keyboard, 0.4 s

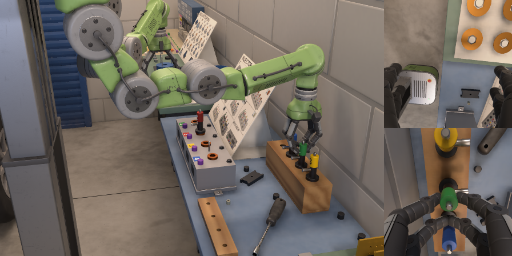R 304 541 1075, -1 100 0, -98 -1 -18, 16, tips 18 -14 147, 18 17 147, -18 5 143, -18 -5 143. L -141 485 1681, 0 100 0, 96 0 27, 126, tips 18 74 147, 18 -74 147, -18 -74 147, -18 74 147. Base. Camera 682, -1 41 91, 100 2 0

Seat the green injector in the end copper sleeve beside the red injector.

R> r63 x14
